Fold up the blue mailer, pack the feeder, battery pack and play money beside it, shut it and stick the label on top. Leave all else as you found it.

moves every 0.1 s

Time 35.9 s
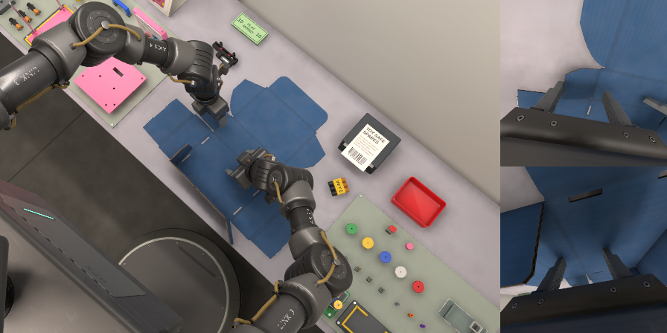C575 R494803335464585539428501431070e535717255 L477797369505600497569494428072e430686366

L516482484497500498500
L520483481494500495500
L522486478491500492500
L524490477487500488500
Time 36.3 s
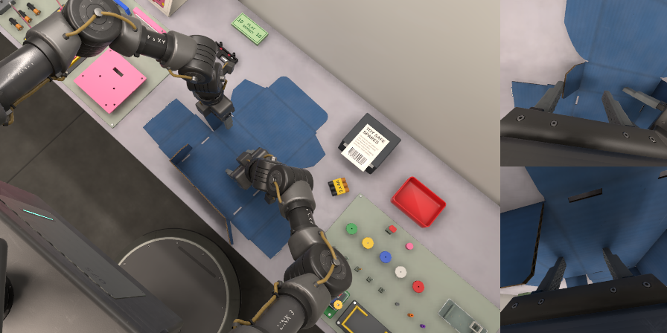C575 R494803335464585539428501431070e535717255 L482788363509599492569487429072e430680369

L524495476484500485500
L522502478483500484500
L519508481483500484500
L515514485483500484500
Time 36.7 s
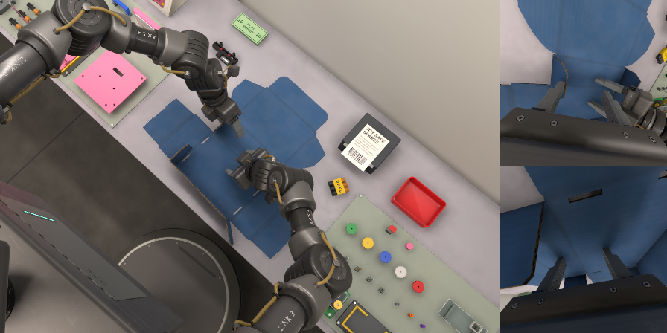C575 R494803335463584540428501431070e535717255 L490787354527592472564461433071e424682371

L512517489483500484500
L513512490484500484500
L510513492486499486500
L508518493489499488500
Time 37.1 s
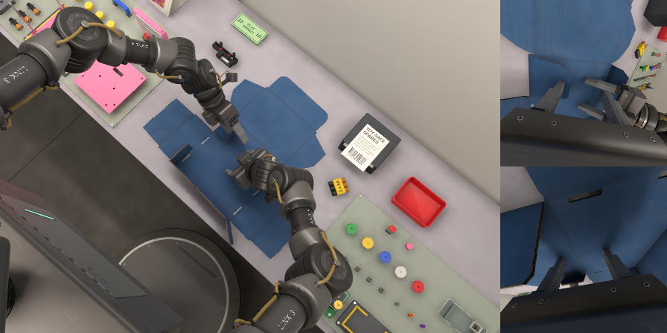C575 R494803335463584539428501431070e535717255 L495792350544577454554437444071e418694369

R498512502 L506519496492500492500
R498506501 L503510499500500501500
R497499499500500497500 L500498503508500508500
R485498491495500494500 L498493505513500513500
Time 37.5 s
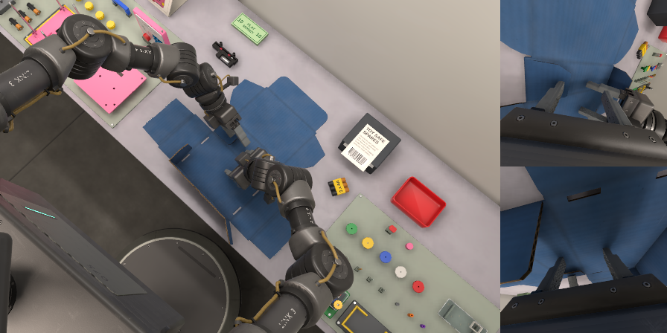C575 R493803335465586538428501431070e535717254 L495795350542580457555440443071e419697366

R472498482490500490500 L495490507514500513500
R463498477487500487500 L492489506514500513500
R465499478488500488500 L490491507513500513500
R477503486492500492500 L490494509513500514500
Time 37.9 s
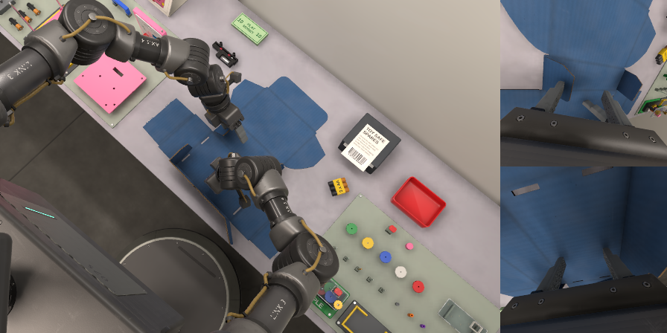C575 R480802326479595523428501431070e529718260 L492790353526593473564463433071e424688369

R492508495 L490499511513500514500e524482494
R501512500 L490504517515500512500
R501512501 L489508522516500510500
R501513500 L487513529517500508500
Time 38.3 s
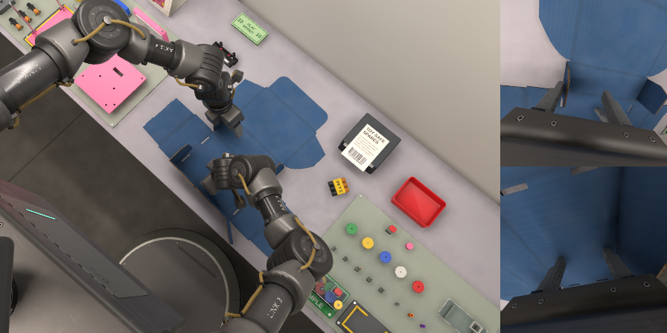C575 R479804326479595522428500431070e526719262 L488792360512599494569488428071e432682366

L487517535517499505500
R501513500499500499500 L492514526511499503500
R500513500 L497507512
hold
